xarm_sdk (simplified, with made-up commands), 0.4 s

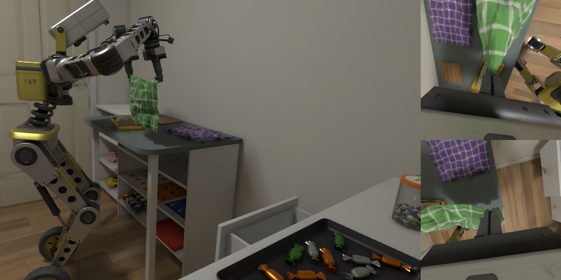R 451 -221 1112, 29 12 -95, 37 -93 0, 3. L 344 36 1097, 23 9 -97, -92 -32 -24, 2. Base. Camera 257 -1491 1142, 32 92 -23, 95 -32 7
right.set_servo_cartesian([450.9, -221.1, 1112.4, -179.9, -18.1, 21.4])
right.set_gripper_position(20)
left.set_servo_cartesian([344.2, 36.2, 1097.2, -165.9, 0.6, -70.7])
left.set_gripper_position(19)
base.move(0.0, 0.0, 0.0)

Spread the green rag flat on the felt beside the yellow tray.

right.set_servo_cartesian([432.4, -233.6, 1105.2, -179.7, -9.2, 21.4])
right.set_gripper_position(34)
left.set_servo_cartesian([324.4, 27.3, 1089.7, -174.7, 0.6, -69.6])
left.set_gripper_position(0)
